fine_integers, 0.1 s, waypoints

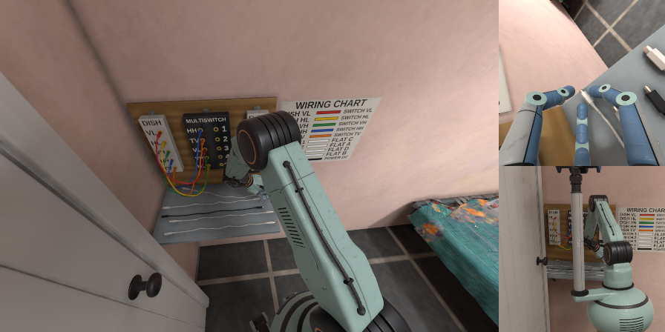R 486 -126 884, -1 -68 -73, 3 73 -68, 26, tips 0 -21 147, 18 11 146, -18 11 146. Base. Head -25 43. Camera 46 175 1544, 66 -31 -69, -42 -91 0
48558,-12630,88381,508,29221,-11524,2621,0,-2093,14681,1840,1089,14641,-1792,1097,14628,0,0,0,-4338,7588

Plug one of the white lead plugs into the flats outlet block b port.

49849,-12759,86757,348,29164,-11556,2608,0,-2103,14680,1853,1085,14637,-1804,1093,14624,37,-7,-8,-4304,7580
